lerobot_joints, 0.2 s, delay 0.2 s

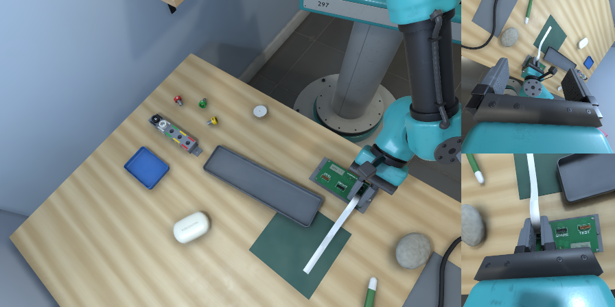R joints -31 71 87 79 -44 126, 649 107 750, 69 -14 -71, -20 -98 0, 12. L joints -6 24 118 -37 10 -126, 641 226 1011, 50 -24 -83, 21 -90 39, 94. Camera 885 28 1394, -29 -32 -90, -46 87 -16
{"right_j1.pos": -30.7, "right_j2.pos": 70.6, "right_j3.pos": 86.7, "right_j4.pos": 78.8, "right_j5.pos": -43.8, "right_j6.pos": 125.9, "right_grip.pos": 13, "left_j1.pos": -5.8, "left_j2.pos": 24.2, "left_j3.pos": 117.7, "left_j4.pos": -36.8, "left_j5.pos": 10.4, "left_j6.pos": -126.2, "left_grip.pos": 100}

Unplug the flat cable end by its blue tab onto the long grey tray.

{"right_j1.pos": -31.1, "right_j2.pos": 66.7, "right_j3.pos": 88.0, "right_j4.pos": 81.6, "right_j5.pos": -43.2, "right_j6.pos": 121.8, "right_grip.pos": 0, "left_j1.pos": -5.8, "left_j2.pos": 24.2, "left_j3.pos": 117.7, "left_j4.pos": -36.8, "left_j5.pos": 10.4, "left_j6.pos": -126.3, "left_grip.pos": 100}
